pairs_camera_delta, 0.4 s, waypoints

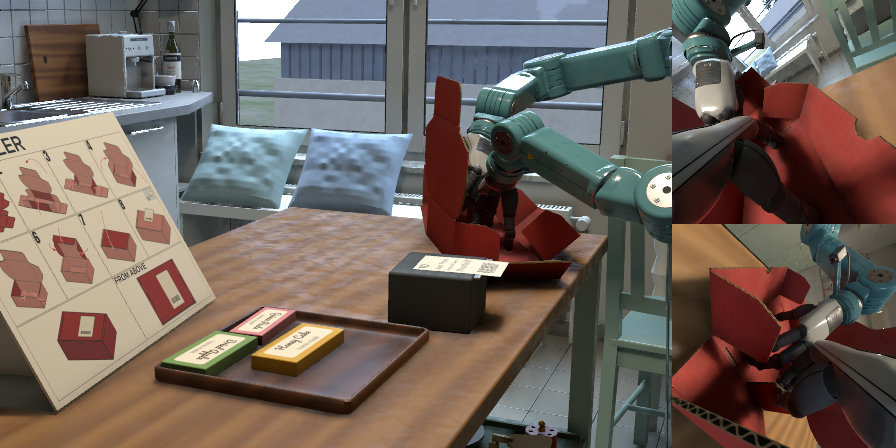R 221 -32 1801, -52 84 16, 2 20 -98, 0, tips 11 39 123, 21 49 124, 3 51 125. L 284 22 1737, -2 97 23, 23 23 -95, 96, tips 16 8 123, 22 -105 124, 5 -105 125. Base. Camera 1253, 0 -98 -21

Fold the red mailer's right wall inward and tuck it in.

R: position x=+4 y=+10 z=+3 rotation rx=+0.5 ry=+0.3 rz=-1.4 thumb thumb_x=+11 thumb_y=+38 thumb_z=-21 index index_x=-2 index_y=-20 index_z=-12 middle middle_x=+2 middle_y=-15 middle_z=-8 | L: position x=-3 y=-27 z=-29 rotation rx=-1.2 ry=-4.0 rz=-2.0 thumb thumb_x=+0 thumb_y=+3 thumb_z=+0 index index_x=+0 index_y=+0 index_z=+1 middle middle_x=-1 middle_y=+5 middle_z=+1 | base forward=+0 left=+0 turn_left=+0.0
